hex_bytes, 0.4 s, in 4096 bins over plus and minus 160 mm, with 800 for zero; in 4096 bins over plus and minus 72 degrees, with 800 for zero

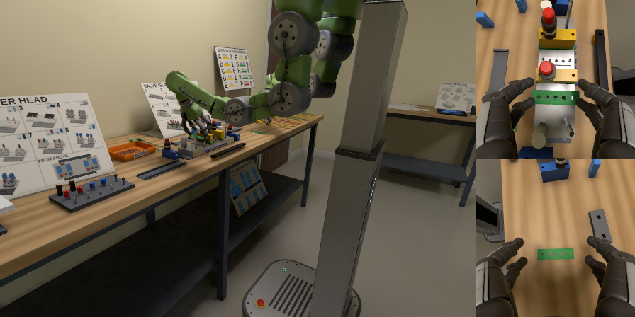R 130 321 1564, -33 86 -38, -76 0 65, 100, tips 18 -58 147, 18 58 147, -18 58 147, -18 -58 147. L -157 306 1181, 27 87 42, 84 0 -54, 68, tips 18 42 146, 18 -42 147, -18 -44 147, -18 44 147. Base. Camera 397, 1 34 94, 100 -4 0

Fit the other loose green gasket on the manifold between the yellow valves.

7F87FC8198008008003518008008008008008008008008008008008007F180481D8008008007618008008008008008008008008008007ED800800800800
